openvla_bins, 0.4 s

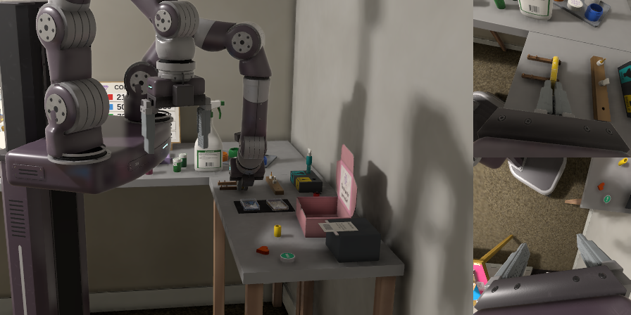R -111 -26 1137, -2 96 27, 90 -10 42, 94. L 17 80 1804, -11 49 86, 99 -2 15, 8. Base. Camera 1288, 1 -96 -27

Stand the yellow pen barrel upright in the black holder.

128 128 128 128 128 128 255 137 107 123 123 114 102 0 128 128 128
